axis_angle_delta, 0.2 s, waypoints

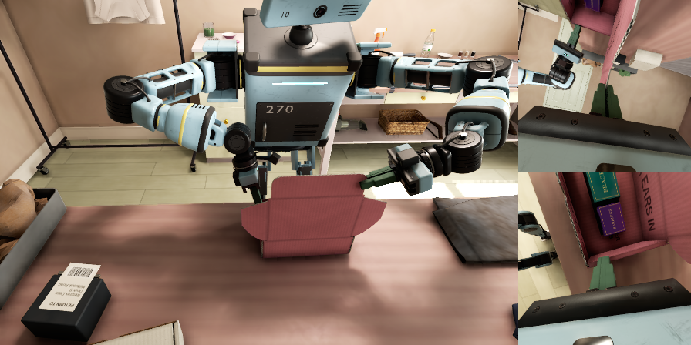R 411 -138 88, 21 27 -94, 98 -3 21, 0. L 545 92 269, 0 -93 -37, 100 3 -6, 3. Base. Camera 1044 -178 687, -79 5 -61, 5 100 1

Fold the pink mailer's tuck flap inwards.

right position: 0.1 -0.1 -0.8; rotation: -0.85 0.48 -0.24 0.5
left position: 0.1 0.0 0.0; gripper: 0.0
base: 0.0 0.0 0.0
